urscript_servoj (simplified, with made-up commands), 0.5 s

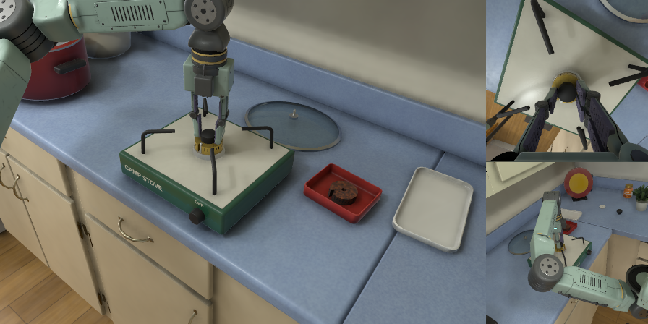R joints -42 116 75 97 62 100 -93, 681 -109 121, 0 0 -100, 51 -86 0, 32. Torso joints 618. Base. Camera 197 -583 575, 62 49 -62, 65 -76 6
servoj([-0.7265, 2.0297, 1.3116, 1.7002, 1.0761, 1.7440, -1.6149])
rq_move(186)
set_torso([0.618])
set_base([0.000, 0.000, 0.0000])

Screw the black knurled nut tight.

servoj([-0.7073, 1.9670, 1.2617, 1.7015, 1.1278, 1.8014, -1.1824])
rq_move(252)
